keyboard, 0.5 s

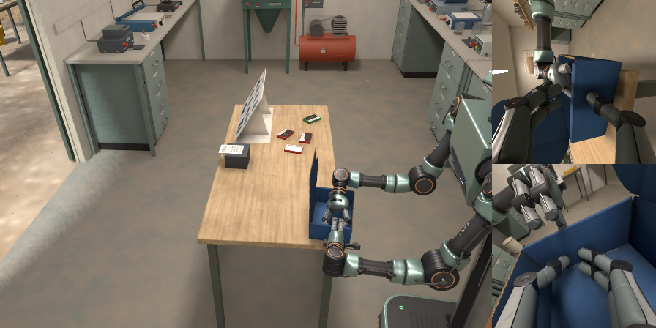R 304 1120 1173, -22 41 -89, -87 34 37, 12, tips 0 -15 146, 12 15 147, -12 14 146. L 301 1077 1136, 23 27 94, -7 96 -26, 37, tips 0 28 146, 12 -26 146, -12 -26 147. Base. Camera 1955, -2 56 83, 100 4 0

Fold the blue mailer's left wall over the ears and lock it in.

R> d1 w3 x2 index 0 -1 0 L> a1 f9 s3 x6 thumb 0 -1 -1
